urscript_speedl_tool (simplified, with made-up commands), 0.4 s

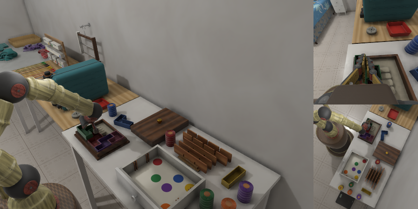R -473 800 1119, -47 68 56, 77 1 64, 1. Base. Camera 880, -3 52 85, 100 6 0

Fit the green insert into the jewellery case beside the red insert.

speedl(in_tool([-0.037, -0.001, 0.029, 0.00, 0.00, 0.00]), a=5)
rq_move(255)
set_base([0.000, 0.000, 0.000])
